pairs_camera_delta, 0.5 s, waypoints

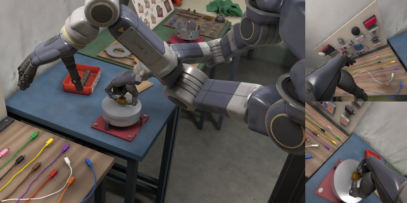R -103 4 1207, -9 81 58, -91 -30 28, 20, tips 17 22 106, 17 71 108, 7 44 70, -10 40 63, -22 40 55. L -227 -42 822, -9 81 58, 99 12 -1, 96, tips 15 12 123, 21 -106 124, 4 -106 125, -13 -107 122, -28 -104 102. Base. Camera 803, 9 -81 -58

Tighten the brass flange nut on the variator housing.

R: position x=-1 y=-1 z=+0 rotation rx=+4.8 ry=-43.2 rz=-30.9 grip=-1 thumb thumb_x=+0 thumb_y=+0 thumb_z=+0 index index_x=+0 index_y=+0 index_z=+0 middle middle_x=+0 middle_y=-1 middle_z=+4 ring ring_x=+0 ring_y=+0 ring_z=+2 little little_x=+1 little_y=-1 little_z=+3 | L: position x=+1 y=-1 z=+0 rotation rx=+0.0 ry=-0.1 rz=+0.1 | base forward=+0 left=-1 turn_left=+0.0
